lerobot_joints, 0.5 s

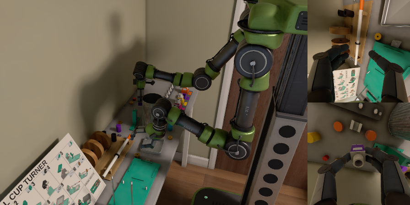R joints -7 26 73 -37 -90 -106, 645 -215 899, -1 4 -100, -34 94 4, 27, tips 0 -24 145, 12 21 146, -12 20 146. L joints -3 -8 120 0 -106 3, 506 202 929, 71 0 -71, -71 0 -71, 47, tips 0 33 145, 12 -31 147, -12 -31 147. Torso joints 684. Base. Camera 157 1104 1751, 25 -81 -53, -95 -30 2
{"right_j1.pos": -6.7, "right_j2.pos": 26.5, "right_j3.pos": 73.1, "right_j4.pos": -36.6, "right_j5.pos": -89.5, "right_j6.pos": -106.2, "right_grip.pos": 21, "right_thumb_x.pos": 0.0, "right_thumb_y.pos": -23.7, "right_thumb_z.pos": 144.6, "right_index_x.pos": 11.5, "right_index_y.pos": 20.5, "right_index_z.pos": 146.4, "right_middle_x.pos": -11.5, "right_middle_y.pos": 19.7, "right_middle_z.pos": 146.5, "left_j1.pos": -3.4, "left_j2.pos": -8.3, "left_j3.pos": 119.5, "left_j4.pos": -0.2, "left_j5.pos": -105.9, "left_j6.pos": 3.3, "left_grip.pos": 37, "left_thumb_x.pos": 0.0, "left_thumb_y.pos": 32.8, "left_thumb_z.pos": 145.3, "left_index_x.pos": 11.5, "left_index_y.pos": -31.5, "left_index_z.pos": 146.6, "left_middle_x.pos": -11.5, "left_middle_y.pos": -31.5, "left_middle_z.pos": 146.6, "t1.pos": 683.5, "forward.pos": 0.0, "left.pos": 0.0, "turn_left.pos": 0.0}

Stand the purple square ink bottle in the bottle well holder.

{"right_j1.pos": 7.0, "right_j2.pos": 11.6, "right_j3.pos": 96.5, "right_j4.pos": -36.7, "right_j5.pos": -93.7, "right_j6.pos": -114.3, "right_grip.pos": 10, "right_thumb_x.pos": 0.0, "right_thumb_y.pos": -9.7, "right_thumb_z.pos": 140.5, "right_index_x.pos": 11.5, "right_index_y.pos": 9.6, "right_index_z.pos": 143.3, "right_middle_x.pos": -11.5, "right_middle_y.pos": 8.0, "right_middle_z.pos": 142.8, "left_j1.pos": -3.4, "left_j2.pos": -8.3, "left_j3.pos": 119.4, "left_j4.pos": -0.3, "left_j5.pos": -105.9, "left_j6.pos": 3.3, "left_grip.pos": 38, "left_thumb_x.pos": 0.0, "left_thumb_y.pos": 33.1, "left_thumb_z.pos": 145.4, "left_index_x.pos": 11.5, "left_index_y.pos": -32.1, "left_index_z.pos": 146.2, "left_middle_x.pos": -11.5, "left_middle_y.pos": -32.1, "left_middle_z.pos": 146.2, "t1.pos": 683.6, "forward.pos": 0.0, "left.pos": 0.0, "turn_left.pos": 0.0}
